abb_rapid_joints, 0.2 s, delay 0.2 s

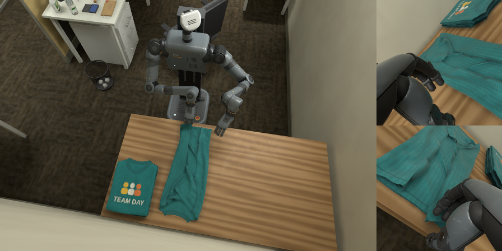R joints 36 12 -67 110 5 -103 78, 438 94 55, -6 -1 -100, 100 -1 -6, 32, tips 17 23 124, 26 71 125, 6 71 124, -15 71 121. L joints 9 52 4 125 58 -79 8, 545 305 195, 10 -4 -99, -92 39 -11, 52, tips 17 -13 124, 27 -80 125, 6 -81 124, -16 -81 121. Torso joints 581. Base. Camera 1164 199 1557, -41 -7 -91, -17 99 0
T_ROB_R: MoveAbsJ [36.0,12.3,-67.1,110.3,4.8,-103.0,78.4], vmax, fine, tool0;
T_ROB_R: g_MoveTo 31.6;
T_ROB_R: Set_thumb [16.9,22.6,124.1];
T_ROB_R: Set_index [25.7,70.6,124.7];
T_ROB_R: Set_middle [5.6,70.8,124.2];
T_ROB_R: Set_ring [-14.7,70.9,121.2];
T_ROB_L: MoveAbsJ [9.1,52.1,4.3,125.0,57.8,-78.6,8.0], vmax, fine, tool0;
T_ROB_L: g_MoveTo 51.6;
T_ROB_L: Set_thumb [16.7,-12.7,123.7];
T_ROB_L: Set_index [26.6,-80.5,124.6];
T_ROB_L: Set_middle [5.6,-81.2,124.3];
T_ROB_L: Set_ring [-15.7,-81.2,120.6];
Set_torso [580.7];
Set_base [0.0,0.0,0.0];

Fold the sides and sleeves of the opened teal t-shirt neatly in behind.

T_ROB_R: MoveAbsJ [36.1,12.6,-67.0,110.8,4.9,-103.0,77.8], vmax, fine, tool0;
T_ROB_R: g_MoveTo 34.0;
T_ROB_R: Set_thumb [17.0,20.2,123.6];
T_ROB_R: Set_index [25.6,73.0,124.7];
T_ROB_R: Set_middle [5.6,73.4,124.2];
T_ROB_R: Set_ring [-14.6,73.4,121.2];
T_ROB_L: g_MoveTo 51.9;
T_ROB_L: Set_thumb [16.9,-12.7,123.6];
T_ROB_L: Set_index [26.8,-80.3,124.6];
T_ROB_L: Set_middle [5.6,-81.3,124.3];
T_ROB_L: Set_ring [-15.8,-80.9,120.6];
